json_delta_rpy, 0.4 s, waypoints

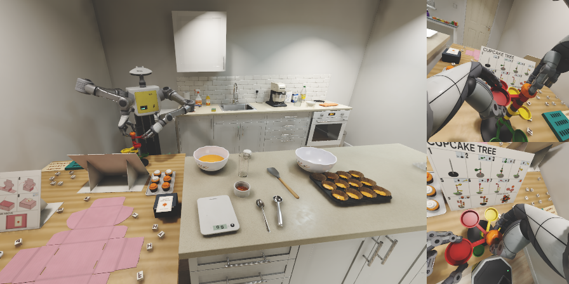R 611 -281 282, -8 45 -89, 18 -87 -45, 31, tips 15 26 134, 26 74 135, 7 73 135, -11 47 60. L 651 -196 254, -35 -74 -57, -90 43 -1, 48, tips 13 -17 134, 26 -79 135, 8 -83 135, -11 -47 60. Base. Camera 2029 -485 779, -75 51 -41, 57 82 -1

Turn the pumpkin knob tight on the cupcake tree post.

{"right": {"position": {"x": -1.6, "y": 1.9, "z": -5.1}, "rotation": {"roll": -0.3, "pitch": 0.3, "yaw": -22.2}, "grip": 0.16, "thumb": {"thumb_x": 1.0, "thumb_y": 32.1, "thumb_z": -10.0}, "index": {"index_x": -2.5, "index_y": -16.9, "index_z": -4.9}, "middle": {"middle_x": -0.6, "middle_y": -13.1, "middle_z": -5.0}, "ring": {"ring_x": 0.0, "ring_y": 0.1, "ring_z": 0.0}}, "left": {"position": {"x": -0.3, "y": -0.5, "z": -1.9}, "rotation": {"roll": 0.5, "pitch": 0.3, "yaw": 0.0}, "grip": 0.32, "thumb": {"thumb_x": -1.0, "thumb_y": -12.0, "thumb_z": -1.2}, "index": {"index_x": -1.3, "index_y": 2.1, "index_z": 0.0}, "middle": {"middle_x": 0.0, "middle_y": 9.3, "middle_z": -1.5}, "ring": {"ring_x": 0.0, "ring_y": 0.7, "ring_z": 0.3}}, "base": {"forward": 0.1, "left": 0.0, "turn_left": 0.0}}
